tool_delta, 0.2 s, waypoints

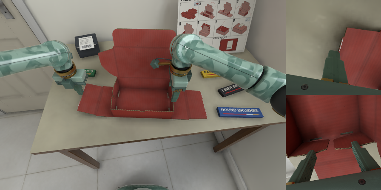R 123 460 342, 0 100 0, 1 0 100, 69. L -277 498 368, 1 100 0, 100 -1 -3, 0. Base. Head 0 55. Camera 543, 0 82 57, 100 0 0

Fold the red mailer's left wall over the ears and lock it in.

R499497512501500499501 L500515485499501500501 B500500500 E501500
